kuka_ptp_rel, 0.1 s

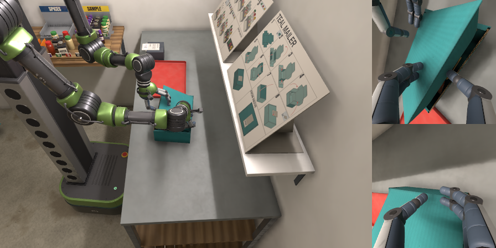R joints -1 19 71 65 -81 74, 634 -53 931, 28 41 -87, 13 -91 -39, 23, tips 0 -21 145, 12 20 147, -12 19 146. L joints -29 1 106 15 -101 50, 491 1 949, 58 -2 -81, -76 -37 -53, 49, tips 0 34 145, 12 -29 146, -12 -37 147. Torso joints 737. Base. Camera 650 -817 1806, -3 64 -77, 100 8 2

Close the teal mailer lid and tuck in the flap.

R: PTP_REL {A1 0.04, A2 -0.09, A3 0.12, A4 0.00, A5 -0.05, A6 0.00}
R: GRIP(26.4)
L: PTP_REL {A1 -0.47, A2 -0.01, A3 0.03, A4 -0.08, A5 -1.16, A6 0.46}
L: GRIP(35.3)
L: SET_index({index_x 0.0, index_y 1.0, index_z 0.0})
